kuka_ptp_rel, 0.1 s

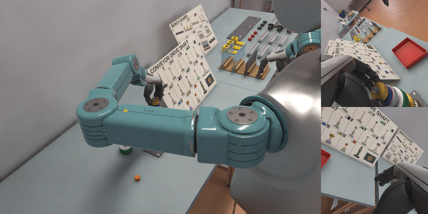R joints 52 86 -61 134 47 -60 59, 405 -338 213, 0 0 -100, 100 0 0, 96, tips 15 -12 123, 21 106 124, 4 106 125. L joints 91 46 -90 90 103 -52 -27, 533 164 238, 0 0 -100, -41 91 0, 22, tips 10 -29 123, 25 -67 125, 6 -64 124. Torso joints 353. Base. Camera -194 554 844, 69 -39 -61, -54 -84 -6

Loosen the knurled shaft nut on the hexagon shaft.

R: PTP_REL {A1 -0.02, A2 0.09, A3 -0.02, A4 -0.01, A5 0.01, A6 0.12, A7 -0.01}
L: PTP_REL {A1 0.52, A2 0.29, A3 -0.75, A4 1.40, A5 -2.93, A6 0.99, A7 5.22}
L: GRIP(6.5)
